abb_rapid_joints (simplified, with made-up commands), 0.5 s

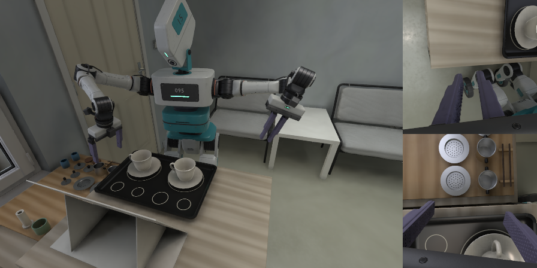R joints 121 39 -122 97 -72 91 -21, 453 -276 896, -10 -24 -97, -94 34 1, 120. L joints 123 77 -100 86 -64 108 16, 400 427 1004, 0 -34 -94, 0 -94 34, 24. Torso joints 263. Base. Camera 1139 301 1438, -85 -16 -50, -17 98 -3
T_ROB_R: MoveAbsJ [120.9,39.2,-122.0,97.3,-72.4,90.8,-21.0], v10, fine, tool0;
T_ROB_R: g_MoveTo 120.2;
T_ROB_L: MoveAbsJ [122.7,77.3,-100.0,86.1,-63.6,108.1,16.5], v10, fine, tool0;
T_ROB_L: g_MoveTo 23.9;
Set_torso [262.7];
Set_base [0.0,0.0,0.0];

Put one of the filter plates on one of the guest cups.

T_ROB_R: MoveAbsJ [110.4,57.1,-122.3,97.4,-80.2,74.1,-57.6], v300, fine, tool0;
T_ROB_L: MoveAbsJ [122.7,77.3,-100.1,86.1,-63.6,108.1,16.5], v10, fine, tool0;
Set_base [-0.1,0.0,0.0];
